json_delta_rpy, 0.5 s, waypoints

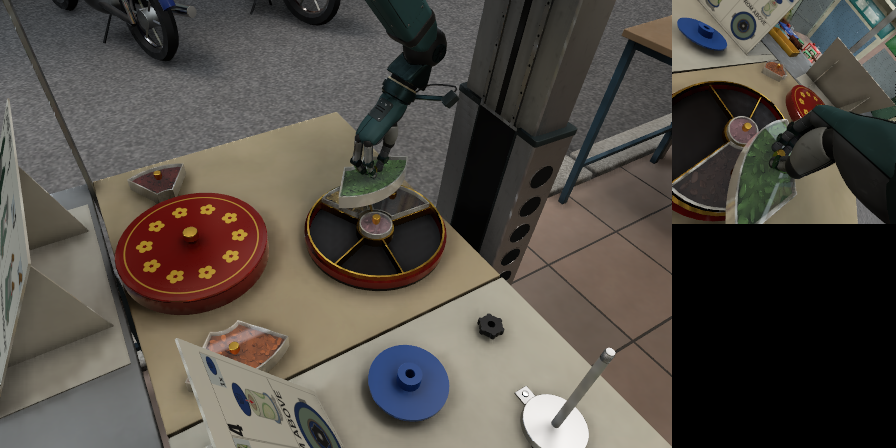R 304 66 114, -1 0 -100, 98 19 -1, 7, tips 15 36 124, 24 56 125, 6 59 126. Base. Camera 700 705 701, -31 -64 -70, -90 44 1

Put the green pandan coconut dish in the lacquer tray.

{"arm": {"position": {"x": -24.6, "y": 122.4, "z": -8.0}, "rotation": {"roll": 0.5, "pitch": 0.5, "yaw": 24.7}, "grip": 0.00, "thumb": {"thumb_x": 0.9, "thumb_y": 13.7, "thumb_z": -4.8}, "index": {"index_x": -1.4, "index_y": -6.0, "index_z": -2.1}, "middle": {"middle_x": -0.3, "middle_y": -8.0, "middle_z": -3.9}}}
